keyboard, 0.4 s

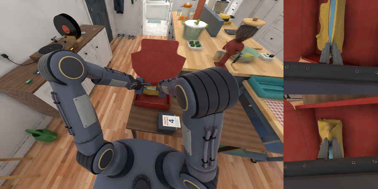R 150 566 473, 9 83 56, -12 56 -82, 7. L 26 564 492, 42 77 47, -12 57 -82, 5. Base. Camera 688, 0 80 61, 100 0 0

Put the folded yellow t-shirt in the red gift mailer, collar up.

R> a3 f18 s23 k2 x2 L> a4 f17 s23 k2 j1 x5
